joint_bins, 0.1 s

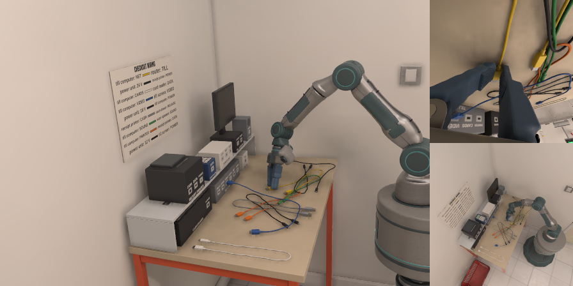R joints 2 35 102 35 47 -74, 590 81 836, 4 42 -91, -73 63 26, 13. Torso joints 79. Base. Camera 8 1621 1594, 46 -83 -31, -88 -46 -8

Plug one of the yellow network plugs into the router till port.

128 127 128 128 129 129 1 128 128 128 128
